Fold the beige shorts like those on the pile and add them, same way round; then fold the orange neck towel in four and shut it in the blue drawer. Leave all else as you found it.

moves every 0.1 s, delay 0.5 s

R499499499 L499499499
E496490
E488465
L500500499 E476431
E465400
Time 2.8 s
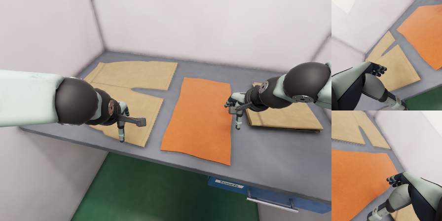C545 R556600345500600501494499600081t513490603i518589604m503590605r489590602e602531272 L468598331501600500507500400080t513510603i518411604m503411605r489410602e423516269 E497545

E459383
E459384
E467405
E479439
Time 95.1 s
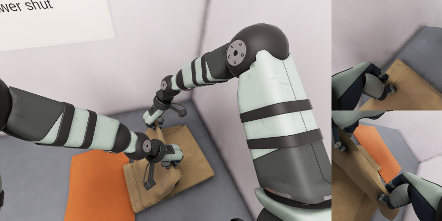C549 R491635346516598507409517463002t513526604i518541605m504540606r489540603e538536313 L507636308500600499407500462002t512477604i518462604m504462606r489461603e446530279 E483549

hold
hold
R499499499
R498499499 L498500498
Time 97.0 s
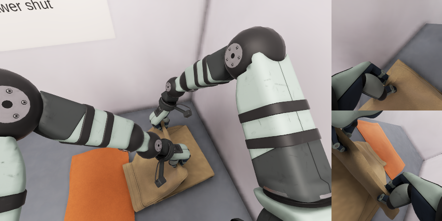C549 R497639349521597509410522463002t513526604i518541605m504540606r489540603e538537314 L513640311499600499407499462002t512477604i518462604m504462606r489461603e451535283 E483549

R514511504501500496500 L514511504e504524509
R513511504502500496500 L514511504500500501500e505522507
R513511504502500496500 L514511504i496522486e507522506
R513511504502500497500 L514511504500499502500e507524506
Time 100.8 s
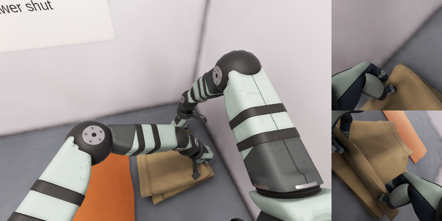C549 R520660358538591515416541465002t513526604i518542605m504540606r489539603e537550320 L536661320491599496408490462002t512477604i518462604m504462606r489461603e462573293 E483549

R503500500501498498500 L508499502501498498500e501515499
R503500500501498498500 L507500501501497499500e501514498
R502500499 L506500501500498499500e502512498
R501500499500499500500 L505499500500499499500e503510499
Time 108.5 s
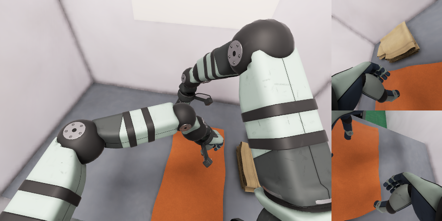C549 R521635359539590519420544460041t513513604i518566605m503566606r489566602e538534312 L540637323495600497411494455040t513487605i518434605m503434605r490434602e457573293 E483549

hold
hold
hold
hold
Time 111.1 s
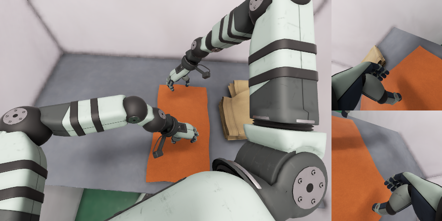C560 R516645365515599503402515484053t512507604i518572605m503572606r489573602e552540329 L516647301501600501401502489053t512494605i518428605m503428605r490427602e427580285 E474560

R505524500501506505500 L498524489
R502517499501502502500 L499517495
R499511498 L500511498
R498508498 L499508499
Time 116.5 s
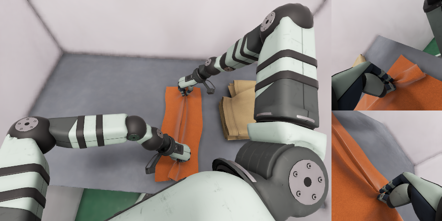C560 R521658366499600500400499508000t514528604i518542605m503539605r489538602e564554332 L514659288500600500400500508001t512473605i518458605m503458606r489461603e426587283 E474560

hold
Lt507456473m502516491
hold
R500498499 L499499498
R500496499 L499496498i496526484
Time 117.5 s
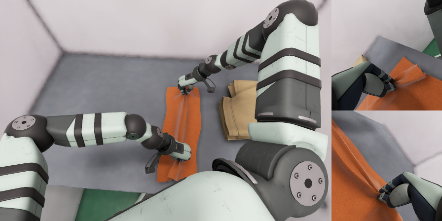C560 R521657366499600500400499508000t514528604i518542605m503539605r489538602e564552331 L514657288500600500400500508001t512473605i518459605m503459606r489461603e426586283 E474560

R500475501 L500476496
R500478501 L500479496
R500484501 L500484496
R500489501 L499490497
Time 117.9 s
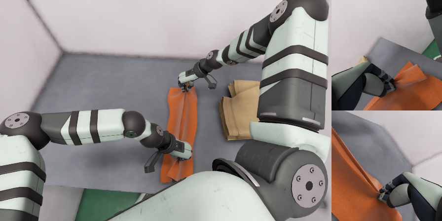C560 R521650366499600500400499508000t514528604i518542605m503539605r489538602e565547329 L514651288500600500400500508001t512473605i518459605m503459606r489461603e425583284 E474560

R500494501
hold
hold
hold
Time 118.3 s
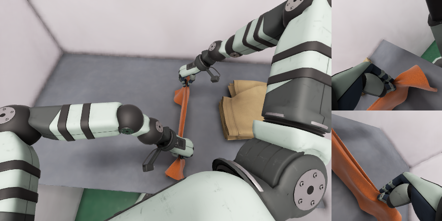C560 R521641367499600500400499508000t514528604i518542605m503539605r489538602e567541326 L514642287500600501400500508001t512473605i518459605m503459606r489460603e424577284 E474560

L500500496
hold
hold
hold
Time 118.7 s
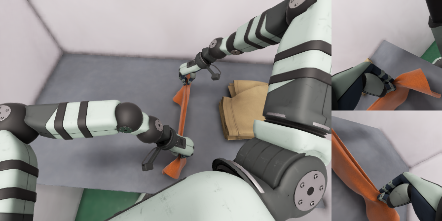C560 R521639367499600500400499508000t514528604i518542605m503539605r489538602e567539325 L514640287500600501400500508001t512473605i518459605m503459606r489460603e424575284 E474560

hold
hold
hold
hold
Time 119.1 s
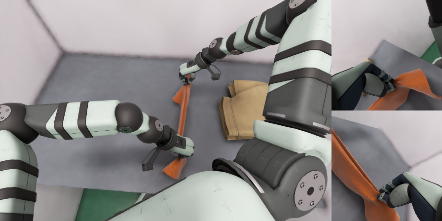C560 R521639367499600500400499508000t514528604i518542605m503539605r489538602e567539325 L514640287500600501400500508001t512473605i518459605m503459606r489460603e424575284 E474560

hold
hold
hold
hold
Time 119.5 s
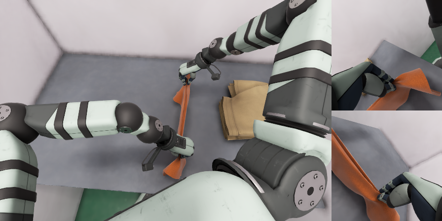C560 R521639367499600500400499508000t514528604i518542605m503539605r489538602e567539325 L514640287500600501400500508001t512473605i518459605m503459606r489460603e424575284 E474560

hold
hold
hold
hold
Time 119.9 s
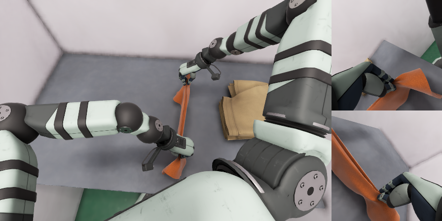C560 R521639367499600500400499508000t514528604i518542605m503539605r489538602e567539325 L514640287500600501400500508001t512473605i518459605m503459606r489460603e424575284 E474560

hold
hold
hold
hold
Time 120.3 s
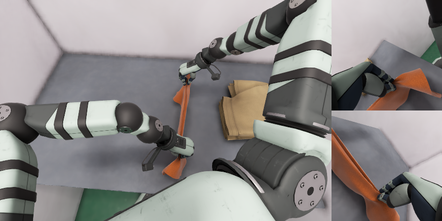C560 R521639367499600500400499508000t514528604i518542605m503539605r489538602e567539325 L514640287500600501400500508001t512473605i518459605m503459606r489460603e424575284 E474560

R495498501 L495499497
R489497501 L489498498
R483496501 L482497499
R477495501 L477496500
R473495501 L473496501
R471495501 L471496501e476499488
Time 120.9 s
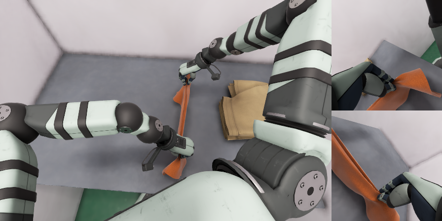C560 R521639367499600500400499508000t514528604i518542605m503539605r489538602e567539325 L514640287500600501400500508001t512473605i518459605m503459606r489460603e424575284 E474560

R470495502 L470496501
R470496502 L470497501
R470498502 L469498502
R469499502 L469499501
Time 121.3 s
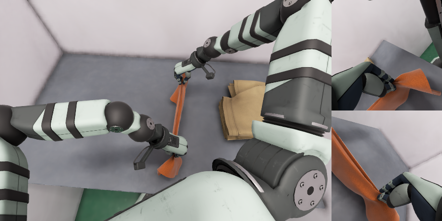C560 R515638367499600500400500508000t514528604i518542605m503539605r489538602e564539326 L508639288500600501400500508001t512473605i518459605m503459606r489460603e418573282 E474560

R469499501 L470500501
R470499502 L470500501
R471500502 L470500501e480501482
R470500502 L470500501
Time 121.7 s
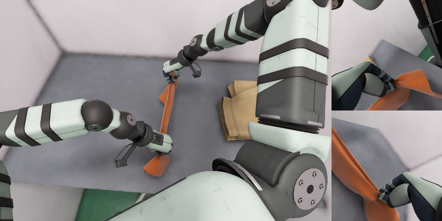C560 R503637368500600500400500507000t514528604i518542605m503539605r489538602e557539328 L496638289500600500400500508001t512473605i518459605m503459606r489460603e409572276 E474560

R470500501 L470501501
R471499502 L470500501
R475501501 L474501500
R478501501 L478501500
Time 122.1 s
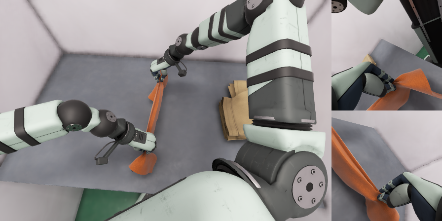C560 R491637369499600500400499508000t514528604i518542605m503539605r489538602e548541329 L483638290500600500400500508001t512473605i518459605m503459606r489460603e400571268 E474560

R484501501 L484501500
R490500501 L490501500
R496500500 L496501499
hold
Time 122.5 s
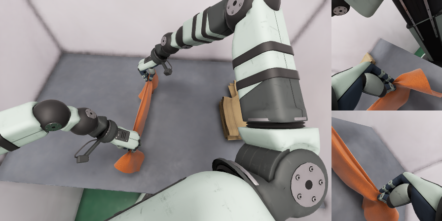C560 R478637370499600500400500507000t514528604i518542605m503539605r489538602e540543330 L471638291501600500400500508001t512473605i518459605m503459606r489460603e393569260 E474560

hold
hold
R501499500500500499500
hold
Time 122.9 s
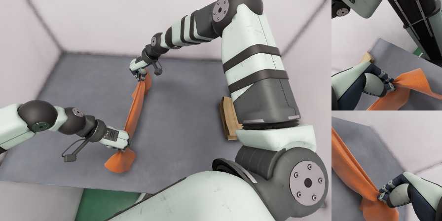C560 R471638370500600500400500508000t514528604i518542605m503539605r489538602e535546331 L464638292501600500400500508001t512473605i518459605m503459606r489460603e390569256 E474560

hold
R503500499 L502501499
R505503499501500501500 L504504498500500501500
R508507499 L507507498
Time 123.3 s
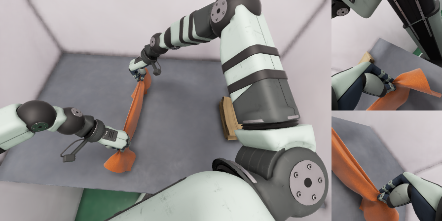C560 R470638370499600500400499508000t514528604i518542605m503539605r489538602e535546331 L463638292500600500400500508001t512473605i518459605m503459606r489460603e390569256 E474560

R511510499500500502500 L510510498500500502500
R513512499500500502500 L513513498
R515514499 L515514498500499502500
R516514498501500502500 L516515497500499502500e510511513
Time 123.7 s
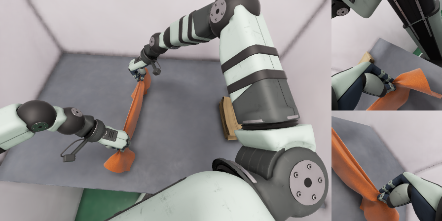C560 R470638370500600499400500508000t514528604i518542605m503539605r489538602e534546330 L463639292500600500400500508001t512473605i518459605m503459606r489460603e390569256 E474560

R517513497501500503500 L516514497501500503500e511513514
R518513497501500503500 L517513497501500503500
R518513498500500503500 L518512497500500503500
R518512498500500503500 L518512497500500503500
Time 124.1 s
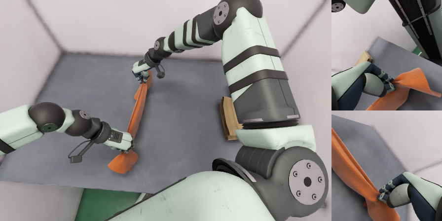C560 R474642370498600500400498508000t514528604i518542605m503539605r489538602e537549332 L466643292498600500400498509001t512473605i518459605m503459606r489460603e392571259 E474560

R519511498500500503500 L518512497500500503500
R519511497501500503500 L519511497501500503500
R519511497501500503500 L519511496501500503500
R518510497500500503500 L519511496500499503500
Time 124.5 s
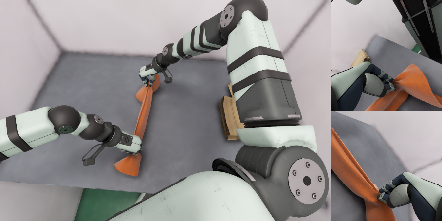C560 R480647370495600501400494508000t514528604i518542605m503539605r489538602e542551333 L472648291494600501400494508001t512473605i518459605m503459606r489461603e396574264 E474560

R518510497500500503500 L519510497500499503500
R519510498501500503500 L519510497501500504500
R519510497501500504500 L519511496501500504500
R519509497500500504500 L520510496501500503500e522510511
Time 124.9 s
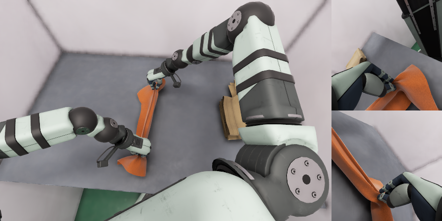C560 R487652369490600501401490508000t514528604i518542605m503539605r489538602e547555334 L479653291490600501401490508001t512473605i518459605m503459606r489461603e402577270 E474560

R519509497500500503500 L520509497500500503500e522510510
R518508497500500503500 L520509497500500503500
R518508497501500503500 L519509496501500504500
R519506497501500503500 L520506496501500503500
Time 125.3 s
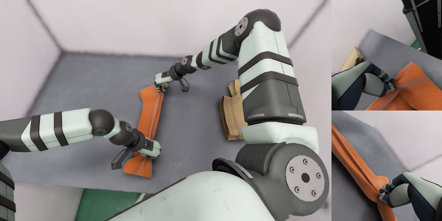C560 R494657369486599501401486508000t514528604i518542605m503539605r489538602e553559335 L487657290485599501401485508001t512473605i518459605m503459606r489461603e410579276 E474560

R520505497500500503500 L520505496501499502500
R519504497500500502500 L520505496500499502500
R519504497501500502500 L520505497500500502500
R519504497 L520504496
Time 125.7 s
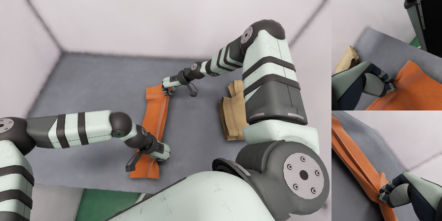C560 R502662368481598501402481508000t514528604i518542606m503539605r489538602e559564335 L494663289481598501402481508001t512473605i518459605m503459606r489461603e419584281 E474560

R520504497500500501500e515509497 L520504496501500501500
R520503497500500501500 L520503497
R521502497500500502500 L521502497500500502500e524505503
R519502498 L520502497e522506502
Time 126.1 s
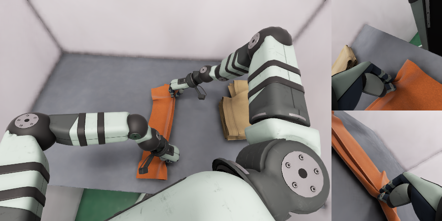C560 R510665367477597502403477508000t514529604i518542606m503539605r489538602e564568334 L502665289477597502403477507001t512473605i518459605m503459606r489461603e429585285 E474560

R517502498i495473483 L517501497500500501500
R513501498500500500500 L512501497
R509501498 L508500497i496525485
R505501498500500500500 L505500498
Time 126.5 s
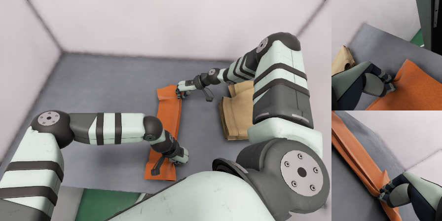C560 R518666367475597502404475508000t514529604i518542606m503539606r489538602e570570332 L510667288475597502404475508001t512473605i518459605m503459606r489461603e438586287 E474560

hold
hold
hold
hold
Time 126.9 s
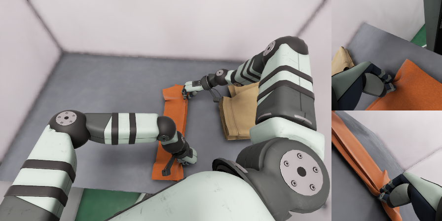C560 R525667366473596502404473508000t514529604i519542606m503539606r489538602e574571331 L517668287473596502404473508001t513473605i518459605m503459606r489461603e446587287 E474560

R500500499t504540476i495474484m502487492r500501500 Lt506456474i496524485m502514491
Rt502527486i497486492m501497496r499508501 L500499499t504468485i498512493m501504495r499493501
R500499499t499503498i499507500m500515501r498521502 L500498499t501494497i500491500m500485501r499483501
Rt498486500i500520500m500523500r499526501 Lt500512499i500479500m500477499r499473501
R500498499t497481501i499520500m500520500r501517499 L501498498t500516500i499479500m501478500r500481500
R501497498t498479501i498521498m500516499 L502497498t500519500i498479499m501484498r502491498
R501496498t499491500i498510499m500508499r501504499 L502497499t500509500i499491499m500494499r501496498
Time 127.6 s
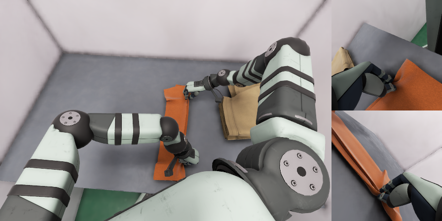C560 R526667366473596502404472508000t514529604i519542606m503539606r489538602e575572330 L519668287473596502404473508001t513473605i518459605m503459606r489461603e447587288 E474560

R502497498t500498500i499502500m500504500 L502497499t500502500i500497500m500499500r501497499
R502497498t500502500m500501500 L502498499
R502497498 L502498498
R502497498 L502498498i500501500m500501500
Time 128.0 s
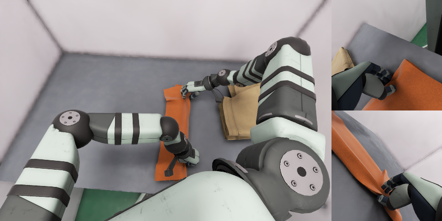C560 R526667366473596502404473508025t513521604i519558606m503558606r488562604e575571330 L519667287473596502404473508025t513479604i518443605m503440606r488438604e447587287 E474560

R502497498 L503497498
R502496498 L503497499
R503496498 L503497499500500501500
R504492498 L503492498
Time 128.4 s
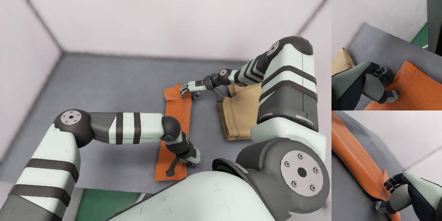C560 R527666366473596502404473508042t512512604i517567605m503566605r489565603e576571330 L520666287473596502404473508041t513488604i518433605m503434605r489434602e448587288 E474560

R505487498 L505487498
R505484498 L505485498
R505483498 L505485498501500499500
R505482498500500497500 L505483498500500496500
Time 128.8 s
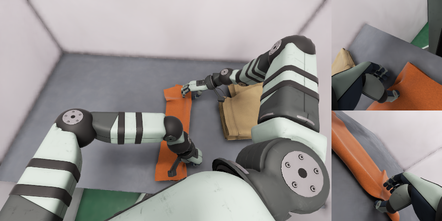C560 R528665366473596502404473508041t512513604i517566606m503566605r489565603e577570329 L521665287473596502404473508040t513487604i518434605m503434605r490434602e449586288 E474560

R505480498499500493500 L506480498500500493500e491499500
R505479498499500491500 L506479498499500492500
R505479498499500491500 L506480498499500491500
R506479498499500491500 L506480498499500491500
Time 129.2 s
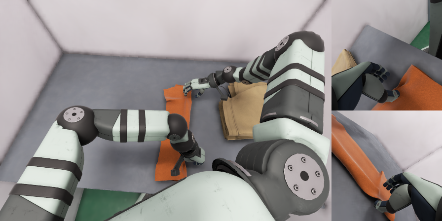C560 R531661366473596502404473508041t512513604i517566606m503566605r489565603e578566328 L523661287472596502404472508040t513487604i518434605m503435605r490434602e451583288 E474560

R506480498499500492500 L506481498500500492500
R504487498500500495500 L504487498500500495500
hold
hold
